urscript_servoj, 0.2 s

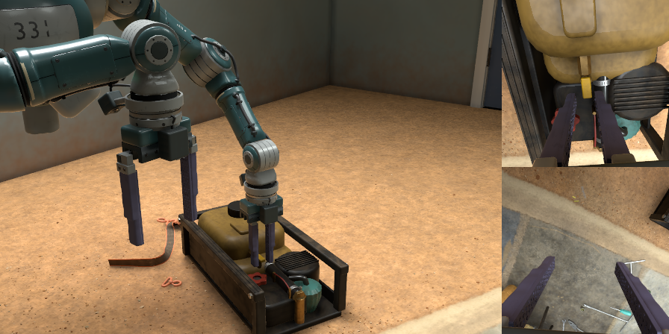R joints 72 1 -75 75 -111 98 -110, 348 21 376, 0 0 -100, 0 100 0, 80. L joints 8 57 -53 71 63 -44 -9, 203 384 109, 0 0 -100, 35 94 0, 24. Torso joints 28. Camera 869 -386 694, -63 70 -35, 75 66 -2
servoj([1.2613, 0.0140, -1.3174, 1.3028, -1.9386, 1.7173, -1.9182]) # right
rq_move(0) # right
servoj([0.1443, 1.0029, -0.9267, 1.2385, 1.1015, -0.7604, -0.1637]) # left
rq_move(179) # left
set_torso([0.028])

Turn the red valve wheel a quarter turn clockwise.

servoj([1.2616, 0.0135, -1.3173, 1.3016, -1.9385, 1.7171, -1.9190]) # right
servoj([0.1412, 1.0804, -0.9283, 1.3838, 1.0766, -0.8043, -0.1507]) # left
rq_move(109) # left
